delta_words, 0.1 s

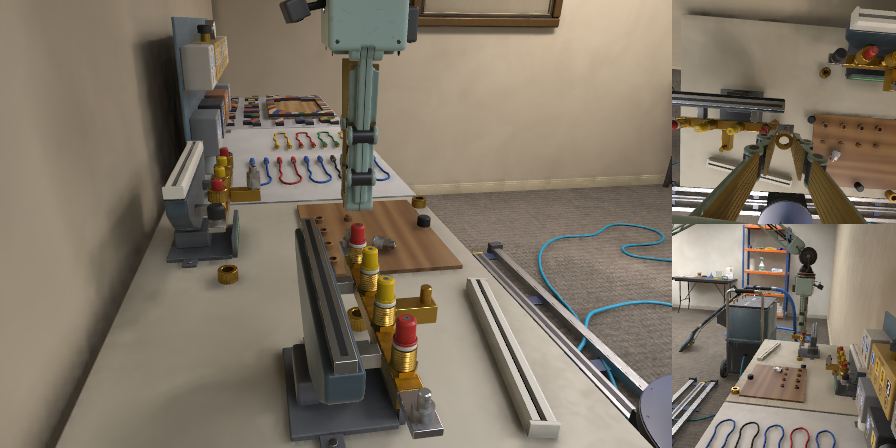R 27 190 572, 0 100 1, -9 -1 100, 30. Base. Camera 379, 0 39 92, 100 -1 0

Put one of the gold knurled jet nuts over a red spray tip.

R right 1 up 4 near 32 tipnear 1 ccw 3 close 7 B500500500
